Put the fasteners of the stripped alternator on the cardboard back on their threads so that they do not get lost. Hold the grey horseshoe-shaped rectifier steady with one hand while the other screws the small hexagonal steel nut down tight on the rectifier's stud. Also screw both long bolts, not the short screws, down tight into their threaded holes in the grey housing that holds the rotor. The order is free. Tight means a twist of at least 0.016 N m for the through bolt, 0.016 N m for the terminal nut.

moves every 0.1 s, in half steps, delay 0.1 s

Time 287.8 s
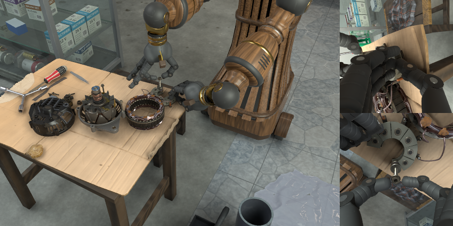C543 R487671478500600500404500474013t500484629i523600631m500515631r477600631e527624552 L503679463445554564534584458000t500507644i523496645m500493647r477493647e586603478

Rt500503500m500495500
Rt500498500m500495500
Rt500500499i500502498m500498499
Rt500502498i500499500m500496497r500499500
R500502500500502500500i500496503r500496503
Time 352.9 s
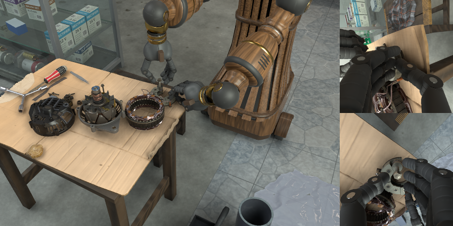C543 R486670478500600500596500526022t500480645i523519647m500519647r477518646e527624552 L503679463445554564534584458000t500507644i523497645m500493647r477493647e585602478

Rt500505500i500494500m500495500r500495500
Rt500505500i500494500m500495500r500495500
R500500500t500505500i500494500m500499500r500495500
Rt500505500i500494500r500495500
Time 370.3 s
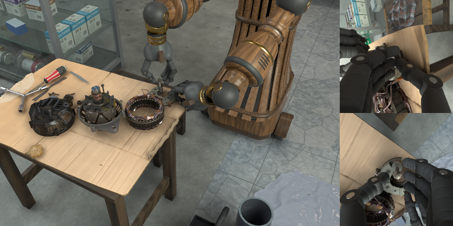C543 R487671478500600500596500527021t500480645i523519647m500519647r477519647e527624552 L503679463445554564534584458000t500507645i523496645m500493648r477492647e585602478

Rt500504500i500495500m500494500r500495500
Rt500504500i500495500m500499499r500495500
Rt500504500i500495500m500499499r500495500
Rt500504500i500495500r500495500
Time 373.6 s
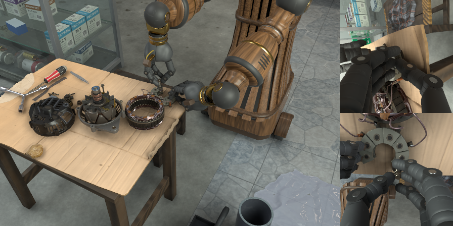C543 R487671478500600500409500542008t500489644i523503645m500515647r477504645e528624552 L503679463445554564534584458000t500507644i523497645m500493647r477493647e586602478

R498500499500598500500
R498500499500600500500
R497500501500600500500
R497500501500598500500
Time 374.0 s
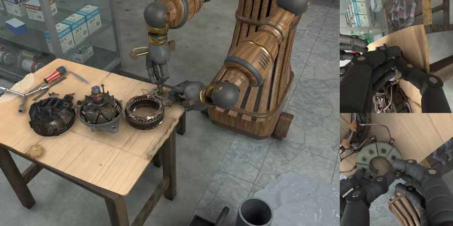C543 R487671477500600500463500593008t500489644i523503645m500515647r477504645e528624552 L503679463445554564534584458000t500507644i523497645m500493647r477493647e586602478

R497500501500590500500
R499500502500556500500 Lm500504498
R499500502500520500500
hold
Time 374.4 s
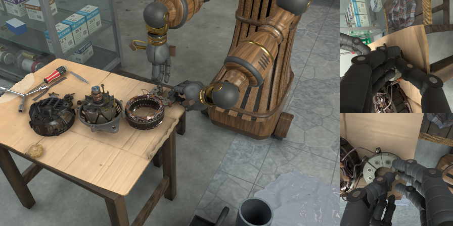C543 R487671477500600500524500597008t500489644i523503645m500514647r477504645e528624552 L503679463445554564534584458000t500507644i523497645m500493647r477493647e585602478

hold
Rt500505498m500494498
Rt500502499m500498499
Rt500499500i500501500m500501500r500501500 Lt500499500i500499501m500503499r500503499
Rt500498500i500503500m500502500r500503500
Rt500497500i500504500m500503500r500504500 Li500499500
Rt500496500i500505500m500504500r500505500
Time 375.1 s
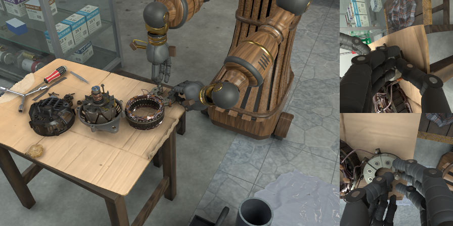C543 R487671478500600500525500597011t500487645i523504645m500516647r477505645e527624552 L503679463445554564534584458000t500507644i523496646m500493647r477492647e585602478

Rt500492500i500512501m500505500r500511501
Rt500494500m500502499r500511501
Ri500509501r500508501
Rm500499500r500504501
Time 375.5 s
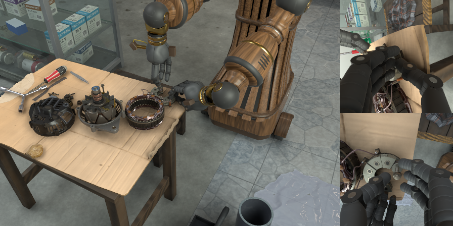C543 R487671478500600500525500597021t500481645i523514646m500520647r477514645e527624552 L503679463445554564534584458000t500507644i523496646m500492647r477492647e585602478

R500498500500492500500i500502501r500502501
R501500498500458500500
R503500499500422500500
R502500501500404500500
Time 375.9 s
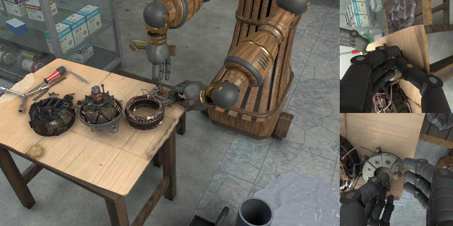C543 R487671477500600500511500599022t500479645i523519647m500519647r477518646e527624552 L503679463445554564534584458000t500507644i523496646m500492647r477492647e585602478

R502500501500402500500
R502500501500402500500
R502498501500402500500
R502498501500402500500
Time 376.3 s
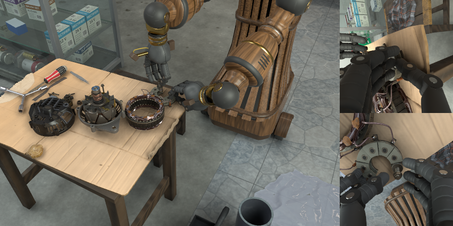C543 R487671478500600500441500581022t500479645i523519647m500519647r477518647e528624552 L503679463445554564534584458000t500507644i523496646m500492647r477492647e585602478

R502500501500402500500
R502500501500402500500
R499500502500400500500
R499500502500400500500
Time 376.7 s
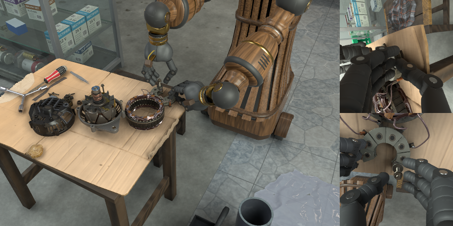C543 R487671478500600500402500518022t500479645i523519647m500519647r477518647e528624552 L503679463445554564534584458000t500507644i523496646m500492647r477492647e586602478

R499500502500402500500
R499500502500402500500
R499500502500402500500
R499500502500402500500
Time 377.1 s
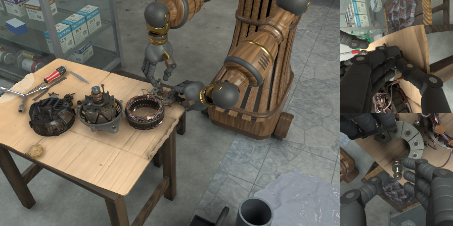C543 R487671478500600500416500445022t500479645i523519647m500519647r477518647e528624553 L503679463445554564534584458000t500507644i523496646m500492647r477492647e586602478

R499498502500402500500
R500498500500402500500
R498500499500402500500
R497500501500402500500
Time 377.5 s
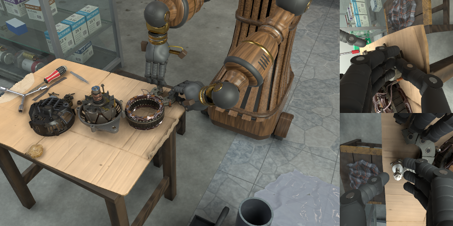C543 R487671478500600500477500403022t500479645i523519647m500519647r477518647e528624553 L503679463445554564534584458000t500507644i523496646m500492647r477492647e585602478

R497500501500402500500
R498500499500402500500
R498500499502402501500
R498500499502402501500
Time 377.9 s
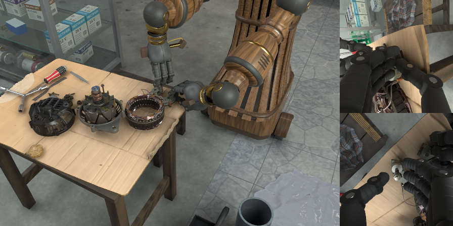C543 R487671478500600499550500413022t500479645i523519647m500519647r477518647e527624553 L503679463445554564534584458000t500507644i523496646m500492647r477492647e586602478

R498500499500402500500
R498498499500402500500
R501498498500402500500
R501500498500400500500
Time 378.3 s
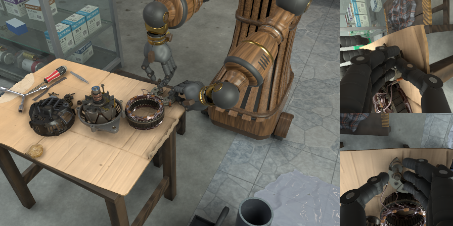C543 R486671478500600500596500471022t500479645i523519647m500519647r477518647e527624553 L503679463445554564534584458000t500507644i523496646m500492647r477492647e585602478

R501500498500420500500
R500500500500460500500
R500500500
hold
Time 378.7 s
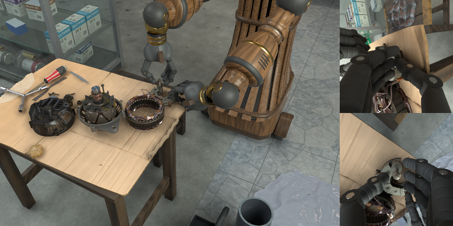C543 R487671478500600500596500526022t500479645i523519647m500519647r477518647e527624552 L503679463445554564534584458000t500507644i523496646m500492647r477492647e586602478

hold
Rt500504500i500495500m500495500r500495500
hold
Rt500504500i500495500m500494500r500495500
Rt500504500i500494500m500494500r500495500
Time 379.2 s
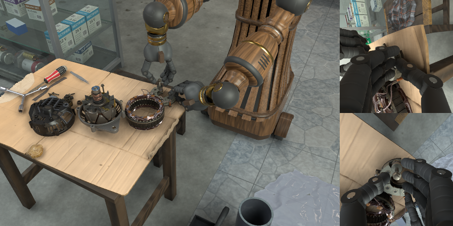C543 R487671478500600500596500527017t500481645i523516647m500516647r477515647e527624552 L503679463445554564534584458000t500507644i523496646m500492647r477492647e586602478

Rt500504500i500495500m500494500r500495500
Rt500504500i500494500m500500499r500495500
Rt500504500i500494500r500495500
Rt500499500i500494500m500500499r500495500
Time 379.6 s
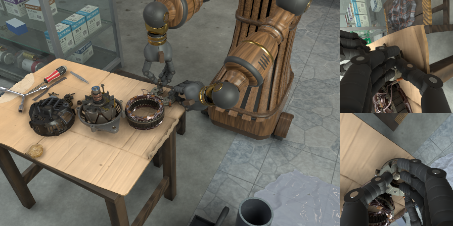C543 R487671478500600500596500527010t500485645i523510647m500513648r477510647e527624552 L503679463445554564534584458000t500507644i523496646m500492647r477492647e585602478

Rt500501499i500499499m500497499r500500499
Rt500504498i500499499m500495499r500499499
Rt500508497i500499498m500493498r500498498
Rt500508497i500498499
R500498500500520500500
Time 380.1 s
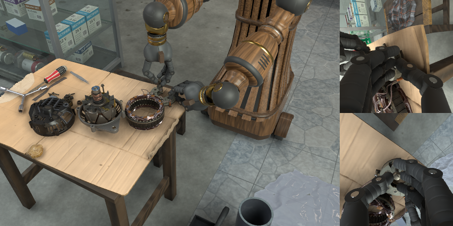C543 R487671478500600500596500527008t500487644i523504645m500513647r477506645e527624552 L503679463445554564534584458000t500507644i523496646m500492647r477492647e585602478

R500498500500558500500
R499500502500588500500m500493498
R499500502500598500500
R501498503500598500500
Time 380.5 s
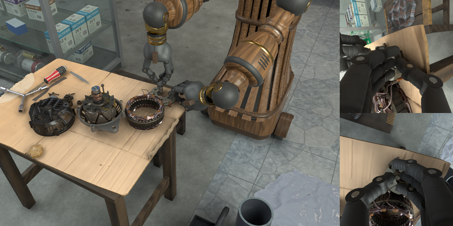C543 R486671478500600500598500478008t500488644i523504645m500514647r477505645e527624553 L503679463445554564534584458000t500507644i523496646m500492647r477492647e585602478

R502498501500598500500
R502500501500598500500
R502500501500598500500 Lt500497498i500501500m500504498r500505498
R502500501500598500500 Lm500505498
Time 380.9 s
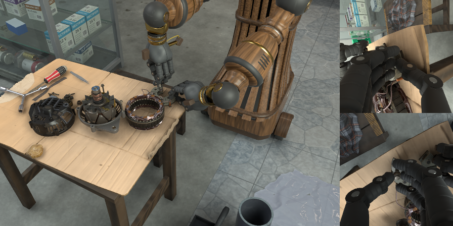C543 R487671478500600500556500417008t500488644i523503645m500514647r477505645e527624553 L503679463445554564534584458000t500507644i523496646m500492647r477492647e586602478

R502500501500598500500
R502500501500598500500
R503500499500598500500
R501500498500600500500
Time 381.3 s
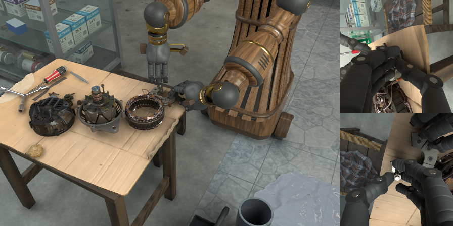C543 R487671479500600500484500401008t500488644i523503645m500514647r477505645e528624553 L503679463445554564534584458000t500507644i523497646m500493647r477492647e585602478

R501500498500600500500
R501498498500598500500
R501498498500598500500
R501500498500598500500t500506498m500492497
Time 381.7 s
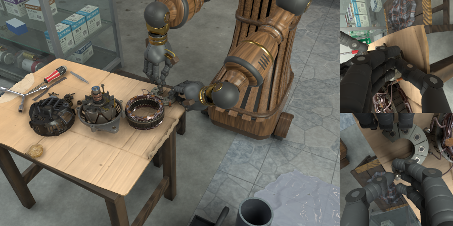C543 R487671478500600500420500440008t500488644i523503645m500514647r477505645e528624553 L503679463445554564534584458000t500507644i523497646m500493647r477492647e585602478

R501500498500598500500
R501500498500598500500
R501500498500598500500
R499500497499598502500
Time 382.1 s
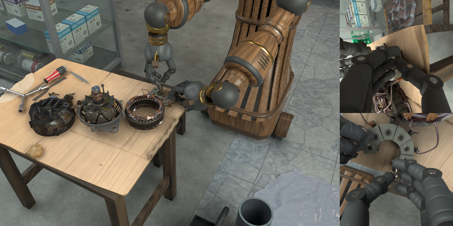C543 R487671478500600500401500511008t500488644i523503645m500514647r477505645e528624552 L503679463445554564534584458000t500507644i523497646m500493647r477493647e585602478

R499500497499598502500
R498500499498598499500
R498500499498598499500
R498500499500598500500 Lt500497499
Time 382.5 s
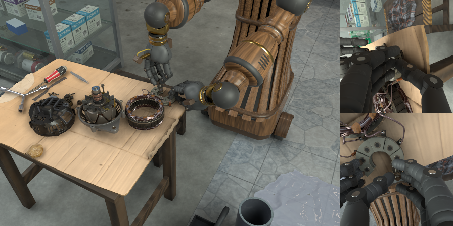C543 R487671478500600500435500576008t500488644i523503645m500514647r477505645e528624552 L503679463445554564534584458000t500507644i523497646m500493647r477493647e585602478

R498500499500600500500
R498500499500600500500i500499500m500490497r500499500
R498500499500596500500
R500498500500564500500
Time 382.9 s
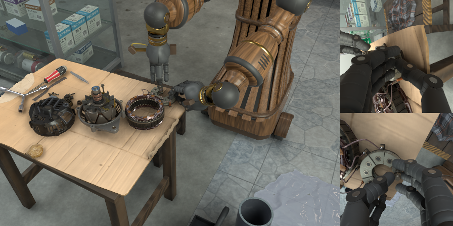C543 R487671478500600500506500600008t500488644i523503645m500514647r477504645e528624552 L503679463445554564534584458000t500507644i523497646m500493647r477493647e585602478

R500498500500524500500
R500500500
hold
Rt500505498m500491497
Rt500502499m500496499
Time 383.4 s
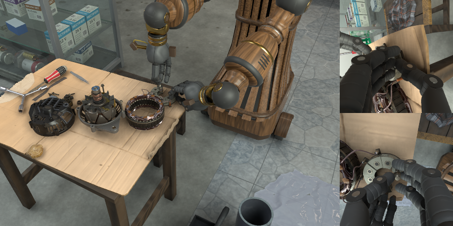C543 R487671478500600500525500597009t500488644i523503645m500514648r477504645e528624552 L503679463445554564534584458000t500507644i523497646m500493647r477493647e585602478

Rt500499500i500501500m500501500r500501500
Rt500498500i500502500m500502500r500502500
Rt500497500i500504500m500503500r500504500
Rt500496500i500505500m500504500r500505500
Rt500493500i500513501m500506499r500511501
Rt500495500i500512501m500502499r500511501
Ri500509501r500508501
